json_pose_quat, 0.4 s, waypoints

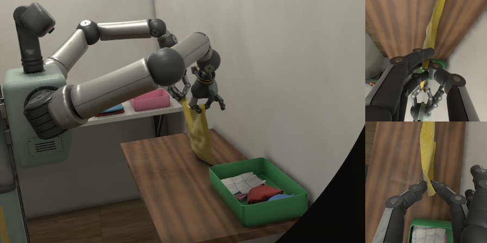R 593 23 236, 2 58 -82, 99 12 11, 0, tips 0 -6 146, 23 78 145, 0 8 148, -23 78 145. L 593 251 239, 0 -50 -86, 100 0 0, 0, tips 0 4 146, 23 4 145, 0 -12 148, -23 2 145. Base. Camera 53 -1603 686, 27 92 -27, 95 -30 -9
{"right": {"position": [0.593, 0.023, 0.236], "rotation": [0.187, -0.618, -0.726, -0.237], "gripper": 0.000, "thumb": [0.000, -0.006, 0.146], "index": [0.023, 0.078, 0.145], "middle": [0.000, 0.008, 0.148], "ring": [-0.023, 0.078, 0.145]}, "left": {"position": [0.593, 0.251, 0.239], "rotation": [0.184, 0.684, 0.681, -0.184], "gripper": 0.000, "thumb": [0.000, 0.004, 0.146], "index": [0.023, 0.004, 0.145], "middle": [0.000, -0.012, 0.148], "ring": [-0.023, 0.002, 0.145]}, "base": [0.000, 0.000, 0.000]}

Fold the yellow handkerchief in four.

{"right": {"position": [0.567, 0.023, 0.225], "rotation": [0.187, -0.621, -0.722, -0.240], "thumb": [0.000, 0.004, 0.140], "middle": [0.000, -0.008, 0.140]}, "left": {"position": [0.567, 0.251, 0.227], "rotation": [0.184, 0.685, 0.681, -0.185], "gripper": 0.001, "thumb": [0.000, -0.006, 0.141], "middle": [0.000, -0.002, 0.145], "ring": [-0.023, 0.001, 0.145]}, "base": [0.000, 0.001, 0.000]}
